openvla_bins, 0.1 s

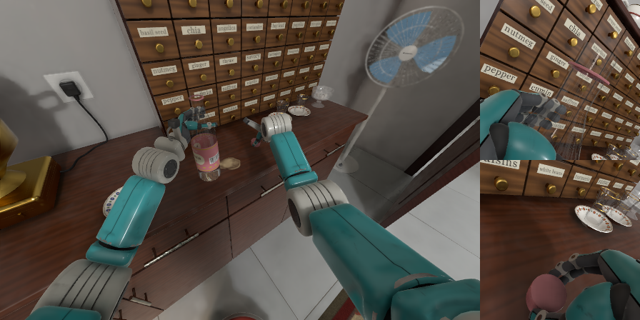R 57 -64 552, -42 49 76, 47 -60 65, 27, tips 10 12 82, 16 49 83, 4 49 83, -6 27 39, -14 26 36. L -81 -106 388, 82 -38 42, 56 68 -47, 54, tips 11 6 82, 14 -58 83, 3 -58 83, -8 -58 80, -18 -67 69. Camera 378, 0 -73 -68

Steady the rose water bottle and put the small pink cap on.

122 120 115 128 118 119 48 128 128 128 128 128 128 128 128 128 128 128 128 128 128 128 128 128 128 128 128 128 194 128 128 128 128 129 128 128 129 128 128 129 128 128 128 128
